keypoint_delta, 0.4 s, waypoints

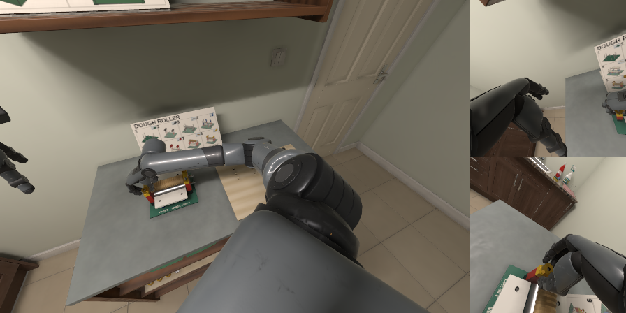R -376 580 349, 0 100 1, -98 1 -20, 28, tips 17 25 123, 26 69 125, 6 70 125, -13 40 65. L -476 281 210, 0 100 0, 80 0 -61, 96, tips 17 13 122, 29 -106 123, 6 -107 125, -18 -107 121. Base. Head -53 47. Camera 711, 0 73 68, 100 0 0

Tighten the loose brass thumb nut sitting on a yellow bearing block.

R499498503472501527522500471t500500500i500500500m500500500r500500501 L499500500 B500500500
